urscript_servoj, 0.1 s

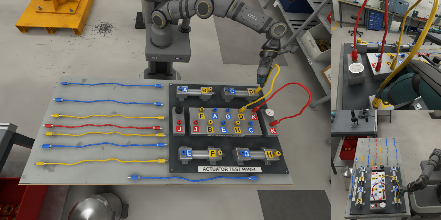R joints -61 53 -7 42 -39 70 120, 497 458 932, 35 35 -87, 71 -70 0, 0, tips 13 32 105, 13 46 106, 5 38 53. Torso joints 428. Base. Camera 907 -13 1482, -44 5 -89, 0 100 5
servoj([-1.0588, 0.9216, -0.1290, 0.7341, -0.6770, 1.2272, 2.1019])
rq_move(255)
set_thumb([0.013, 0.032, 0.105])
set_index([0.013, 0.046, 0.106])
set_middle([0.005, 0.038, 0.053])
set_torso([0.428])
set_base([0.000, 0.000, 0.0000])

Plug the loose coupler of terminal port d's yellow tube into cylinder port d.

servoj([-1.0590, 0.9144, -0.1293, 0.7388, -0.6784, 1.2263, 2.1026])
set_thumb([0.015, 0.046, 0.099])
set_index([0.016, 0.031, 0.099])
set_middle([0.005, 0.038, 0.054])
